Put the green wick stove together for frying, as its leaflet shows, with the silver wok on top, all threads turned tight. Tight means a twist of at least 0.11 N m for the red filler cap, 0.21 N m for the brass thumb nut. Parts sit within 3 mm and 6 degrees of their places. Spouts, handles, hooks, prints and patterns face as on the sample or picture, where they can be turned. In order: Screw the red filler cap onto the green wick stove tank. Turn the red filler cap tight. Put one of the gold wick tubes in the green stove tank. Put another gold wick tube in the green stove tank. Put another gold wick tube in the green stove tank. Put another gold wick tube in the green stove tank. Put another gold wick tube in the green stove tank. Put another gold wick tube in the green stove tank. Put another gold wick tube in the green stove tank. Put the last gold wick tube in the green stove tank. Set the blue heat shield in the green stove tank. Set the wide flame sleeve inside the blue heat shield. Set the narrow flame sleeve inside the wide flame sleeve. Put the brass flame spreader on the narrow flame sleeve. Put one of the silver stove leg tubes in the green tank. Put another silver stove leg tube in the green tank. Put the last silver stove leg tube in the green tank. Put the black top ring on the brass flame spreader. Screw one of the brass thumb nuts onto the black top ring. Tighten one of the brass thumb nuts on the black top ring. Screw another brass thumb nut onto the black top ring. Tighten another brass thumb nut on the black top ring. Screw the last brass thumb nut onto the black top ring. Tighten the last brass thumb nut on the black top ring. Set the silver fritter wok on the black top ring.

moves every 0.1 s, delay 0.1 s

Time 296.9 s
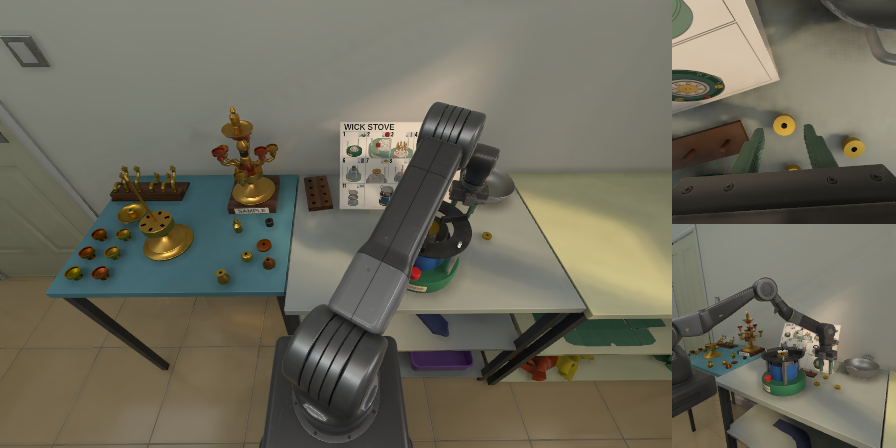C548 R606687429500600500597500477046e554574374 E500548

R500513500
R499507499
R499501499
hold
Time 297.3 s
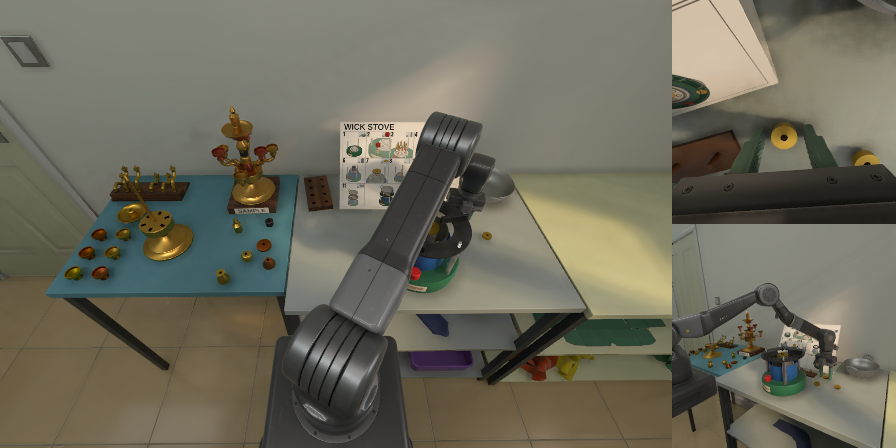C548 R606694429499600500597501477046e555579376 E500548

R499498500500500499496
hold
R499499499
R500499499500500500496
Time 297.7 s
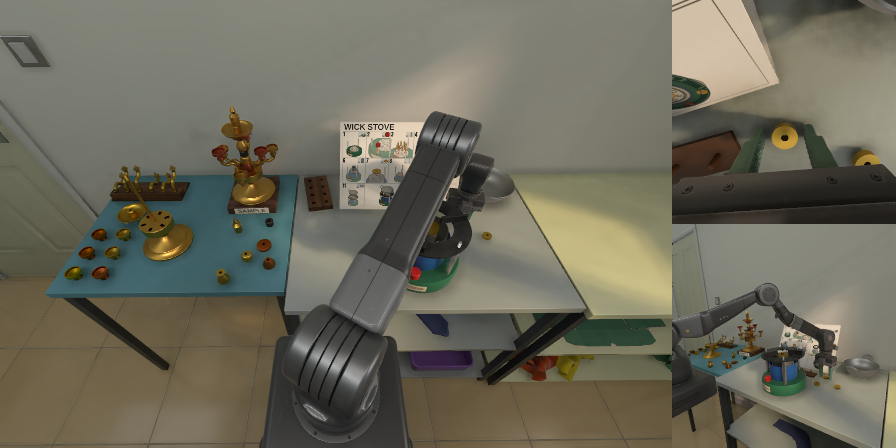C548 R606694429500600500597500477043e555579376 E500548

hold
R499499499500500500496
hold
R499499499501500500496
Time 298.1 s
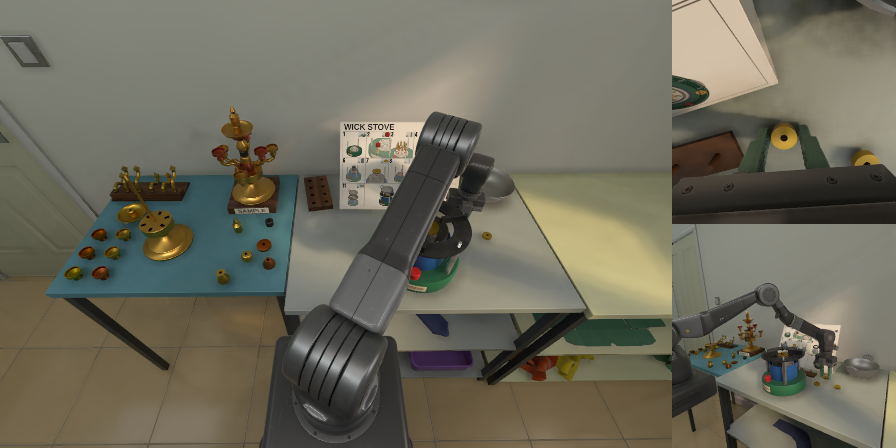C548 R606694429500600500597500477035e555579376 E500548

hold
R499498499500500500496
hold
R499499500500500500496
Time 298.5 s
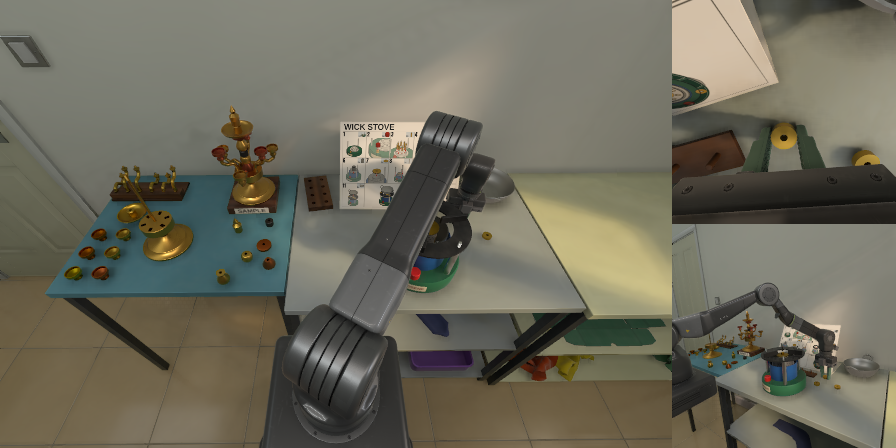C548 R606694429500600500597500477029e555579376 E500548

hold
hold
R500498499
R500495499
R499489498
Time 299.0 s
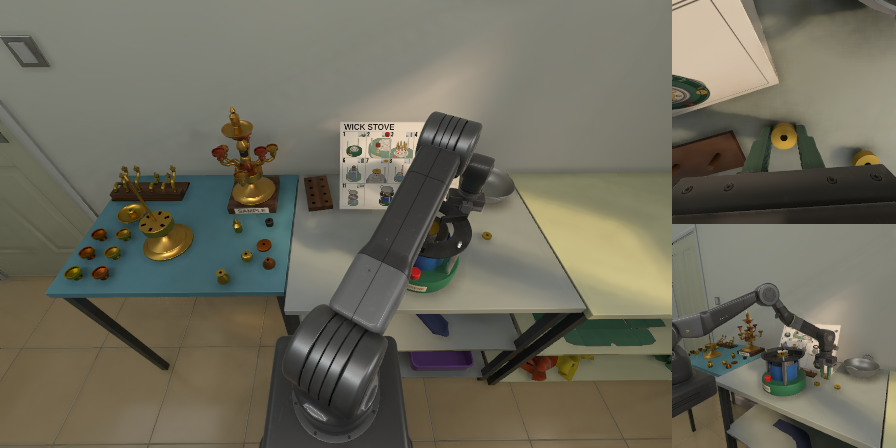C548 R606694429500600500597500477029e555579376 E500548

R499477492
R500466484
R502460474
R502460468
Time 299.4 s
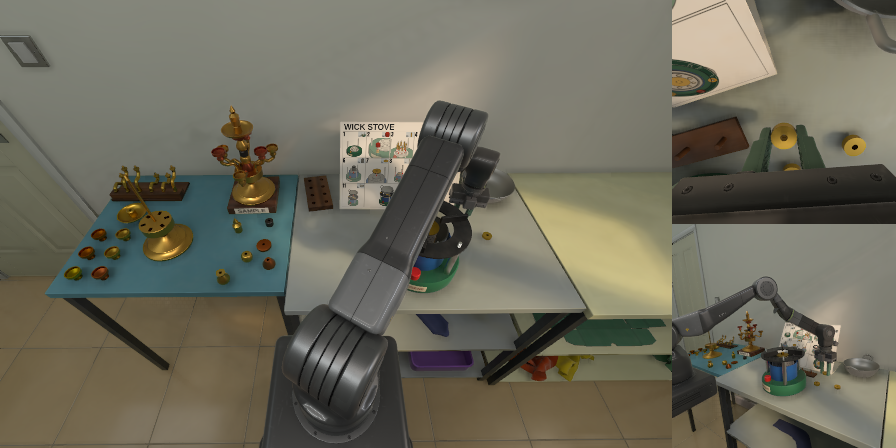C548 R606685426500600500597500477029e554571372 E500548

R502461465
R502462464499499500500
R502463463
R500463464
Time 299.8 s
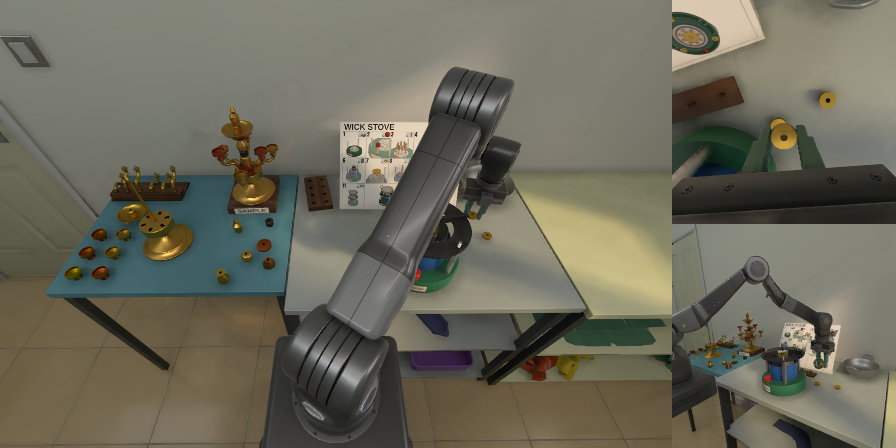C548 R608668411500600500597500478029e553552362 E500548

R497464463
R491465463
R484467463500499500500
R477470465
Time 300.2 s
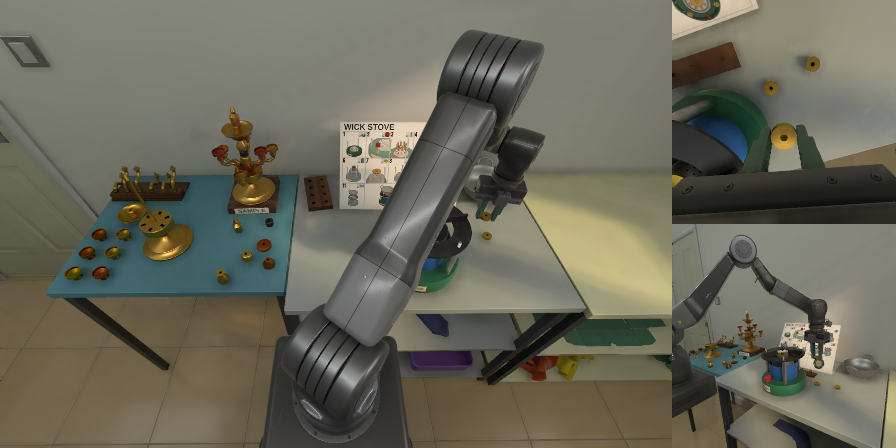C548 R607653396500600500598500478029e550537350 E500548

R471474467
R466477468
R463479470
R464482472
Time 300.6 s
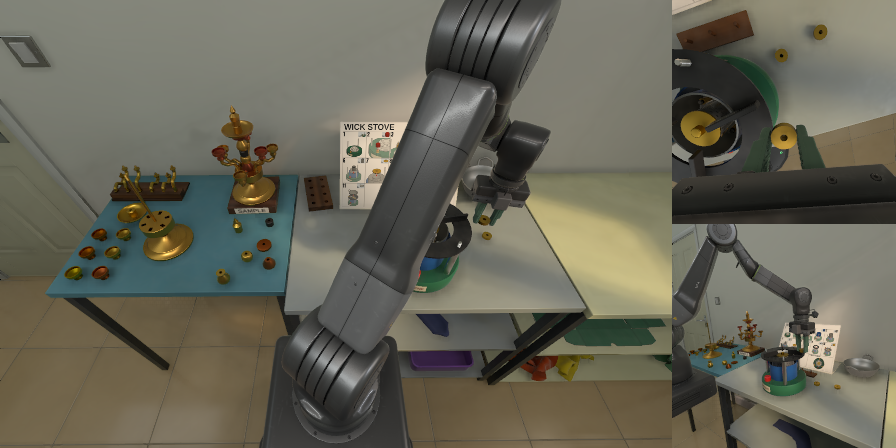C548 R595641381500600500598500479029e539523337 E500548

R468489475
R475496480500499501500
R485504488
R494508495
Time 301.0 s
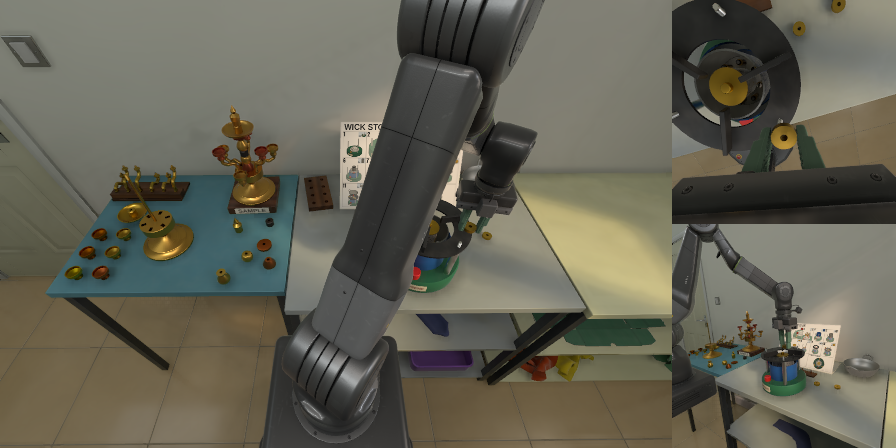C548 R582637371500600501598500479029e530514327 E500548

R499506499
hold
hold
hold
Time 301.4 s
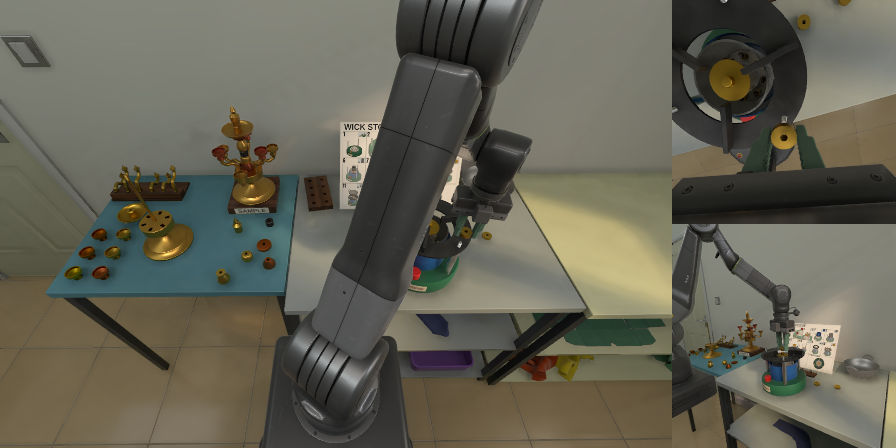C548 R580639370499600500598501480029e530515328 E500548

R499509499
R499518499
R499516500
R499509499500500499500
R499506499
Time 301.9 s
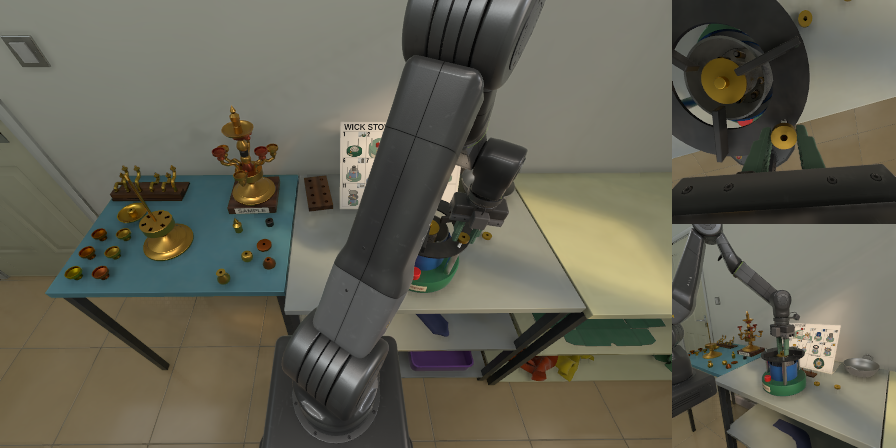C548 R580645369499600500598501480029e532517331 E500548

R498507499
R499508499
R499509499500504500500
R499505499500521500500
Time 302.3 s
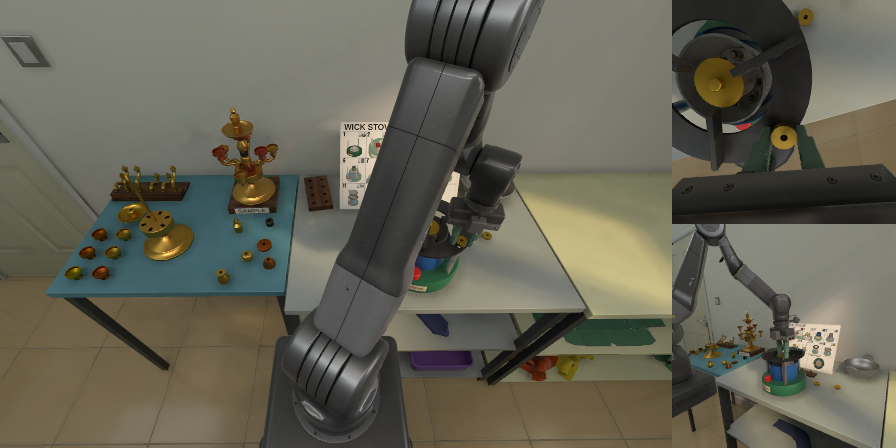C548 R580648370500600500598500480029e534518333 E500548

R499501499500539500500
R499500499500547500506
R499500499500549500506
R500500499500549500500
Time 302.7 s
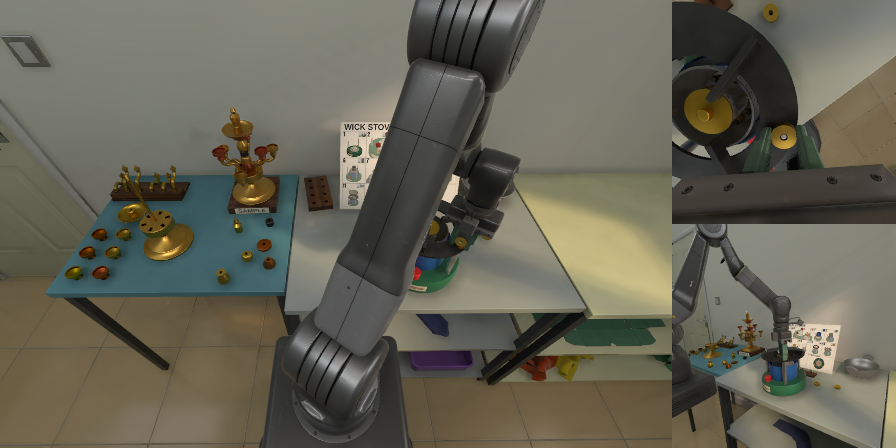C548 R580650369500600500577500436027e534519334 E500548

R500500499500549500500
R500500499500549500500
R500500499500549500500
R500500499500549500500
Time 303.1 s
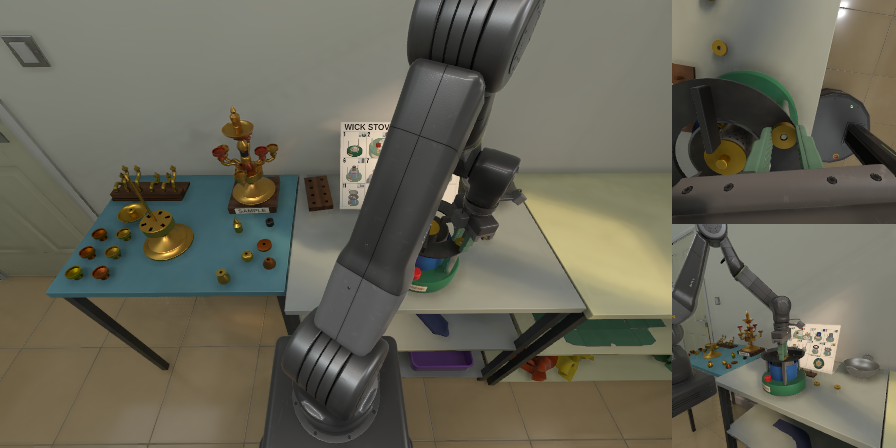C548 R580650370500600500513500401027e534519334 E500548

R500500498500549500500
R500500498500550500500
R500500498500550500500
R500500498500549500500
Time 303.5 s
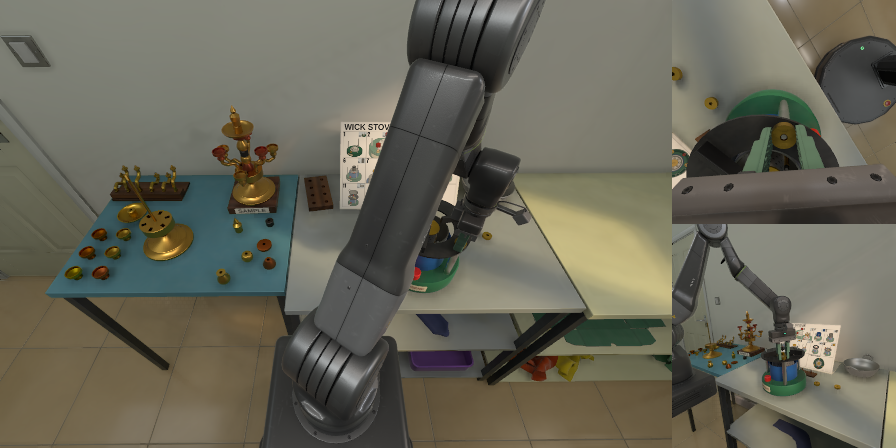C548 R580650370500600500442500418027e534519334 E500548

R500500498500549500500
R500500497500549500500
R499500497500549500500
R499500497500549500500
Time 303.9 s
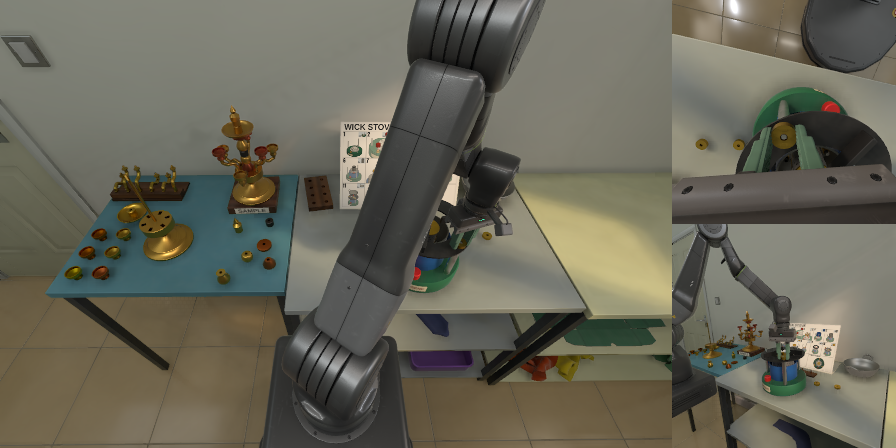C548 R580650370500600500402500479027e534519334 E500548

R499500497500546500500
R499499497500529500500
hold
hold
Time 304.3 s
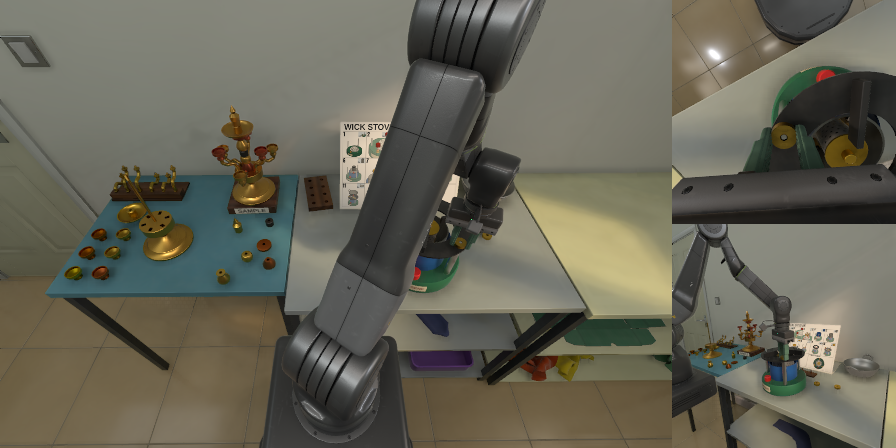C548 R580650370500600500408500539027e534519333 E500548

R499499497499500500500
hold
hold
R498500497500500500511
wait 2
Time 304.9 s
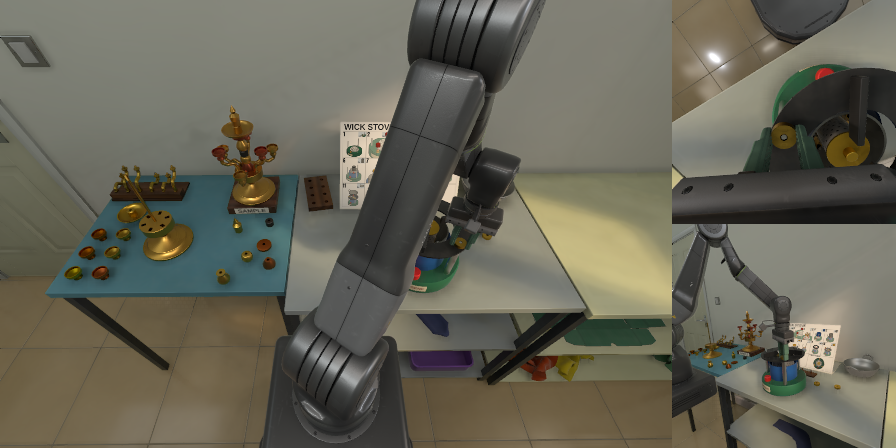C548 R580650370500600501409500541027e534519333 E500548

R499499499
R500499500500496500500
R499499499500478500500
R499499499500458500500
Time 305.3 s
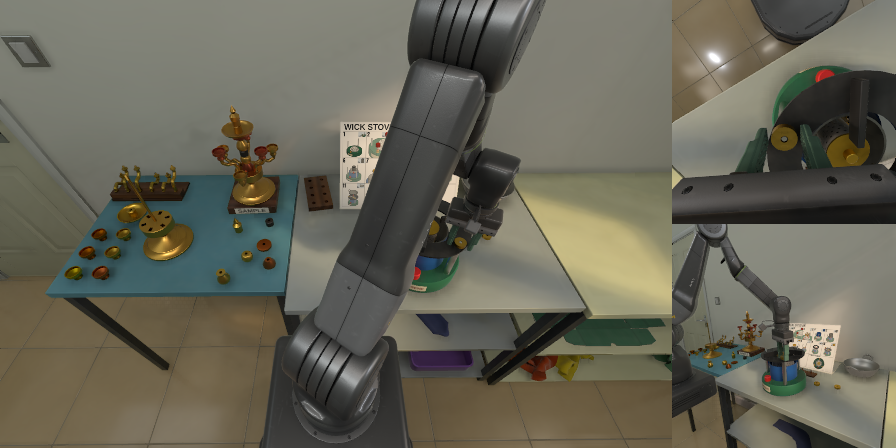C548 R580650370500600500408500539038e534519334 E500548

R499499499500449500500
R499499500500448500500
R499499500500448500500
R499499499500448500500
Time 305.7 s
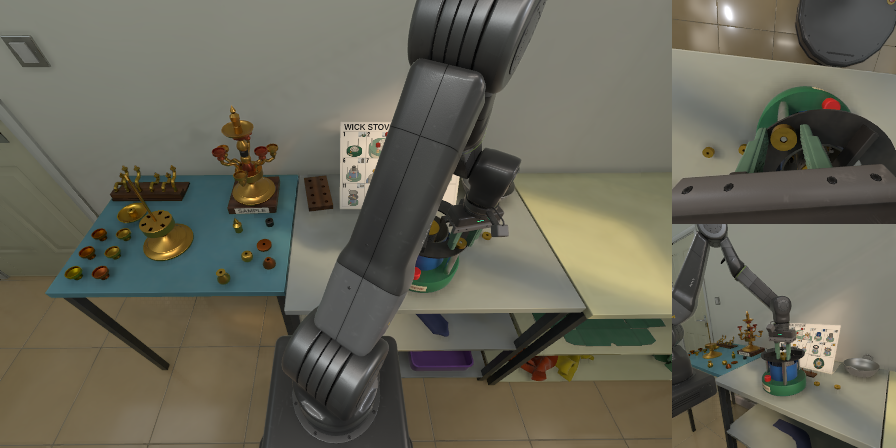C548 R580650369500600500404500470038e534519334 E500548

R499500499500449500500
R499500499500449500500
R499499499500448500500
R499499499500448500500
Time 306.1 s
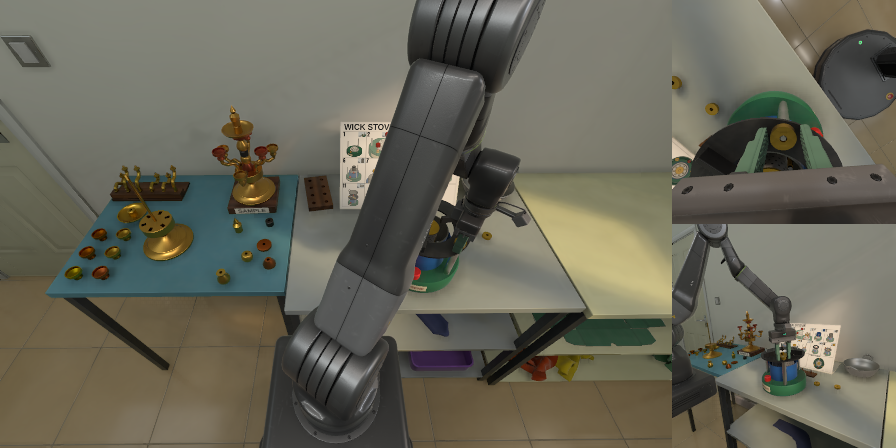C548 R580650370500600500453500412038e534519334 E500548

R499499499500448500500
R499499499500448500500
R499499500501448500500
R499500500501448500500
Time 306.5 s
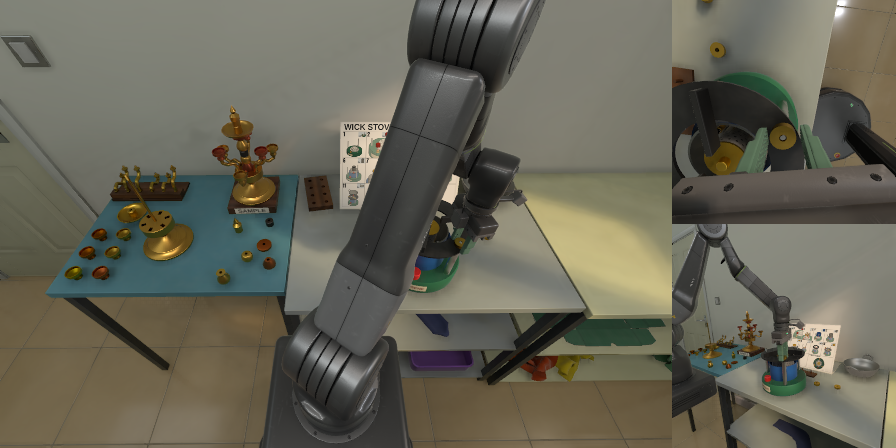C548 R580650369500600500529500404038e534519334 E500548

R499500499500449500500
R499499499500449500500
R499499499500448500500
R499499499500448499500
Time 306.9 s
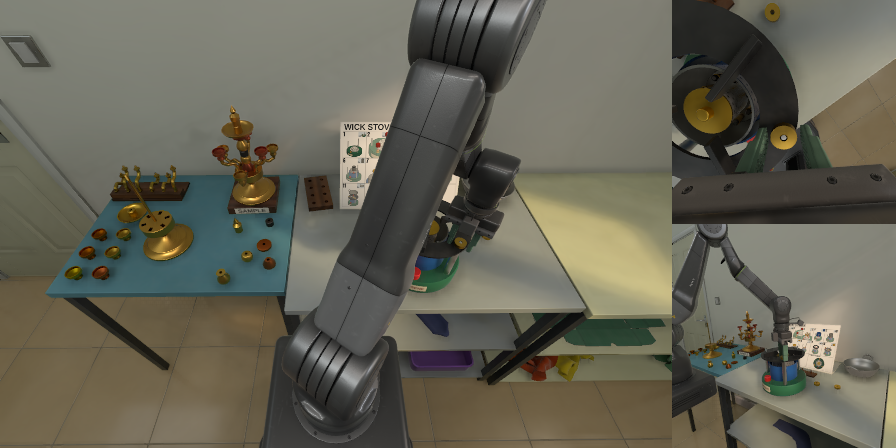C548 R580650369500600500588500453038e534519334 E500548

R499499499500448499500
R499499500500448500500
R499499500500448500500
R499500499500448500500
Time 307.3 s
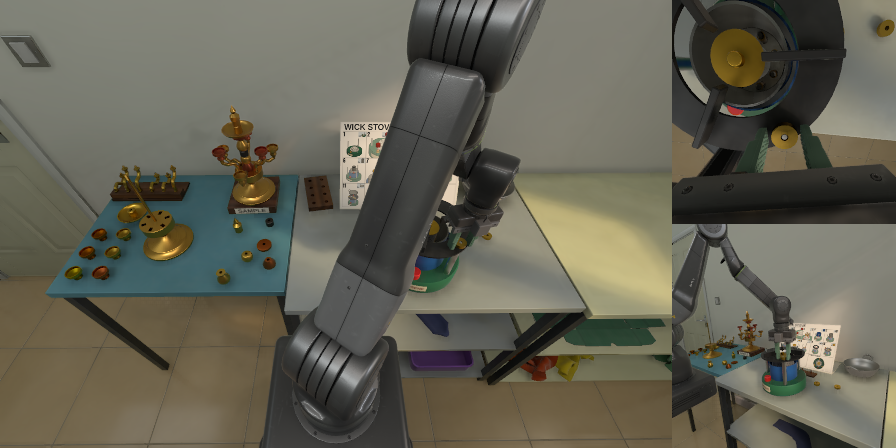C548 R580650370500600500596500529038e534519334 E500548

R499499499500448500500
R499499499500449500500
R499499499500449500500
R499500499500448500500
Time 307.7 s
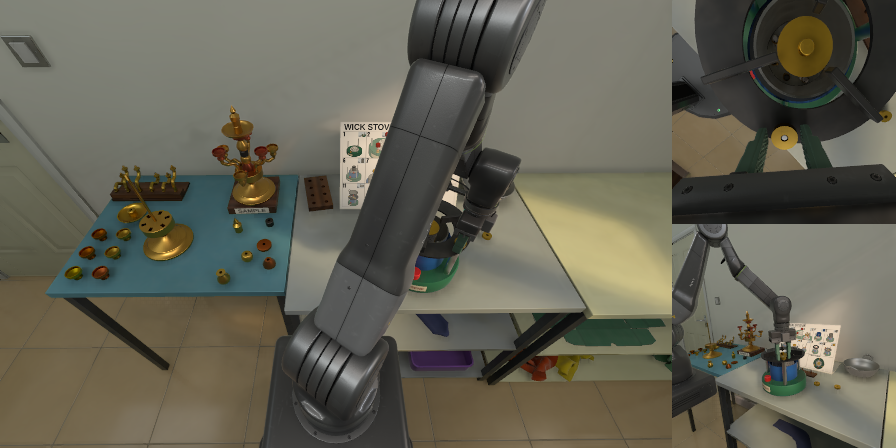C548 R580650370500600500547500588038e534519334 E500548

R499500499500448500500
R499499499500452500500
R499499499501470500500
R499499500501489500500
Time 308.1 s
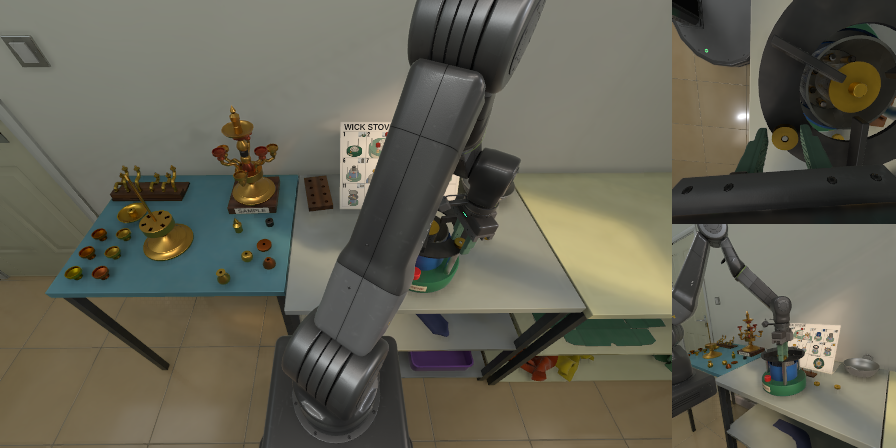C548 R580650369500600499473500596038e534519334 E500548

hold
R499499499500500500496
hold
hold
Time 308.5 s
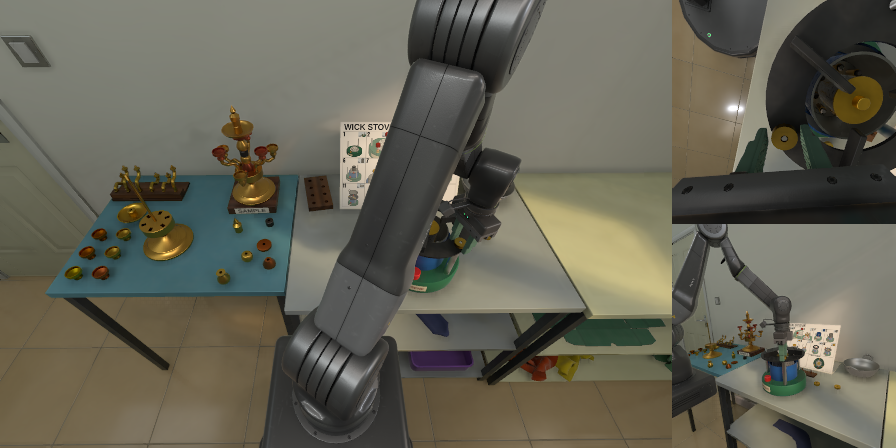C548 R580650369499600500463500593038e534519334 E500548

R499499500500500499496
hold
R499500499500500500496
hold
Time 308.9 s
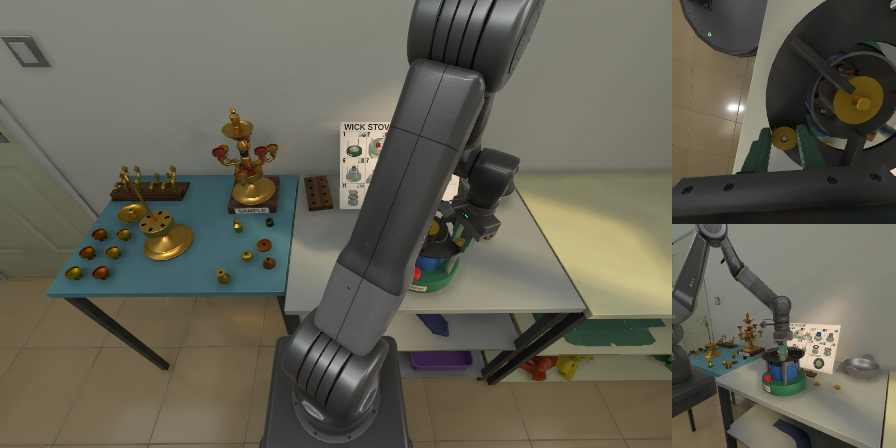C548 R580650370500600500463500593030e534519334 E500548

R500500499500501500496
hold
R499500499500500500500
R499500499500503500500
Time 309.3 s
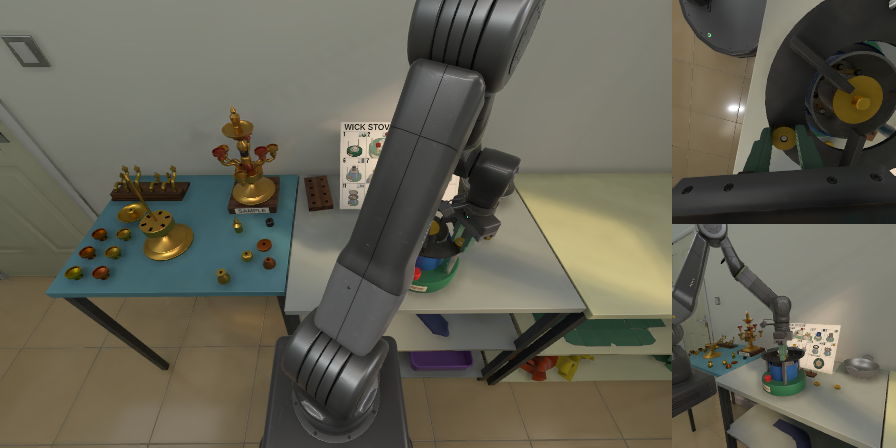C548 R580650370500600500464500593027e534519334 E500548

R499500499500522500500
R500500499500541500500
R500500499500550500500
R500500498500552500500
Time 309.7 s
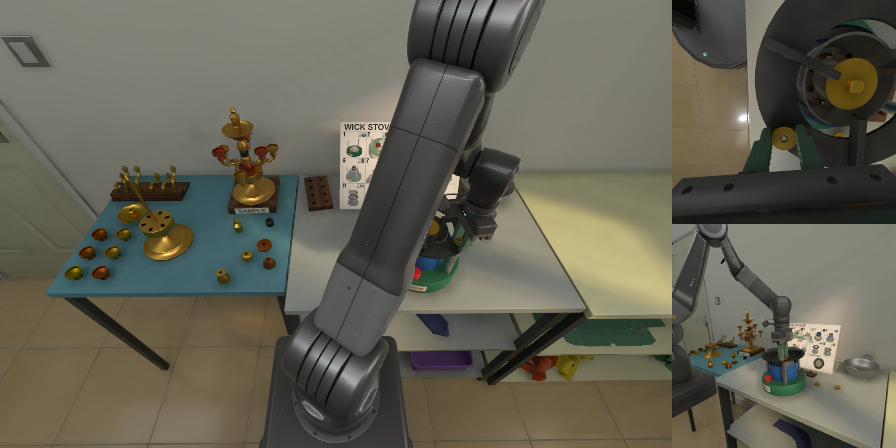C548 R580650370500600500495500600027e534519334 E500548

R500500498500552500500
R500500498500552500500
R499499498500552500500
R499499498500552500500
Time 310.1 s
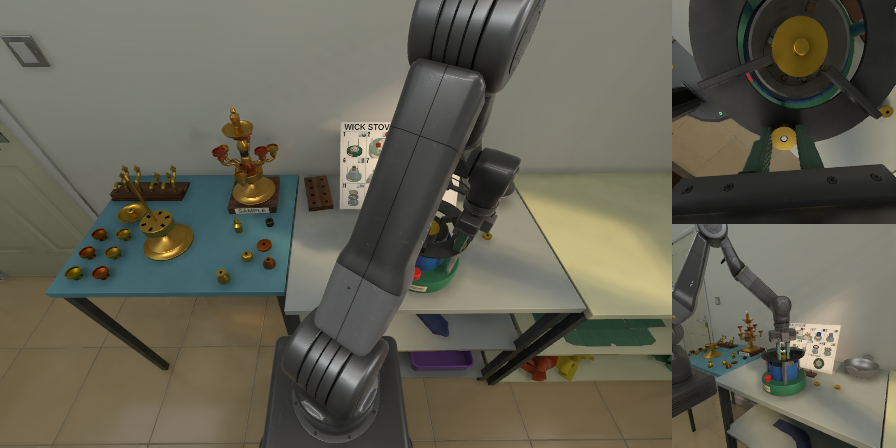C548 R580650370500600500567500574027e535519334 E500548

R499499498500552500500
R499499498500552500500
R499499498500552500500
R499499498500552500500
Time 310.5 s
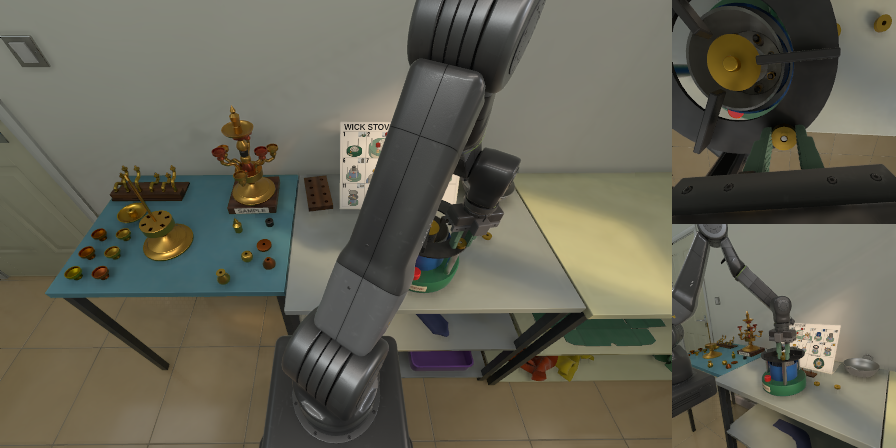C548 R580650370500600500600500505027e534519334 E500548

R499499498500552500500
R499499498500552500500
R499499498500552500500
R499499498500552500500
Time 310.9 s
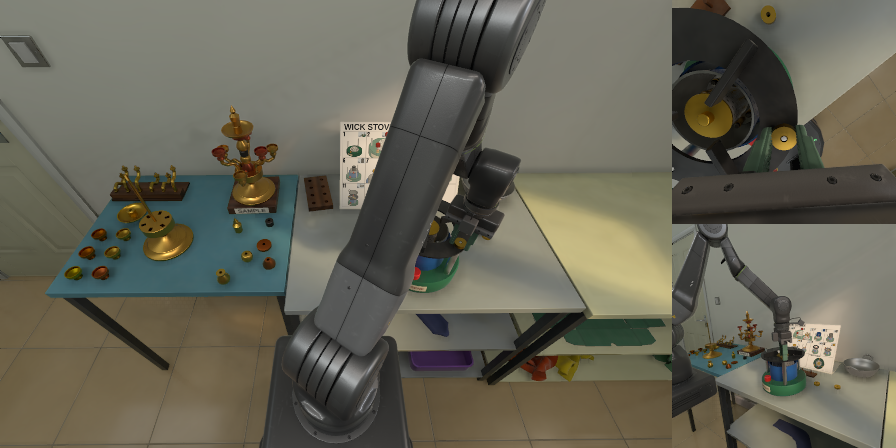C548 R580650370500600500574500433027e534519334 E500548

R498499498500552500500
R498499498500552500500
R498499498500552500500
R498499498500552500500
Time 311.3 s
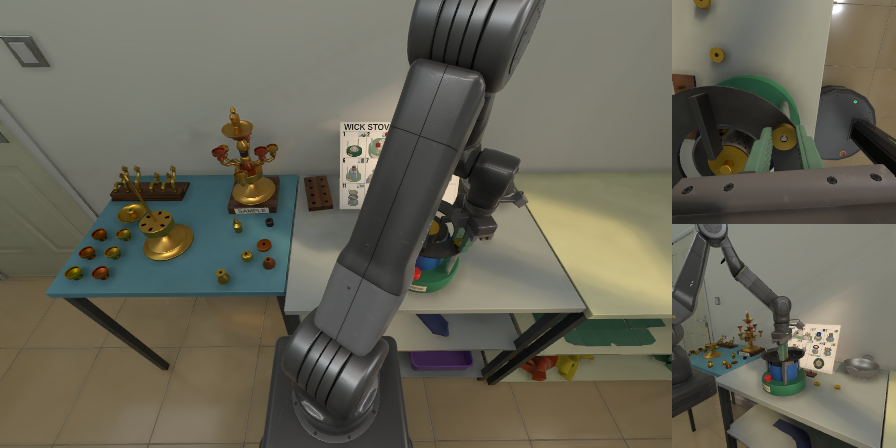C548 R580650370500600500505500400027e534519334 E500548

R498499498500552500500
R498499498500552500500
R498499499500551501500
R498499499500551501500
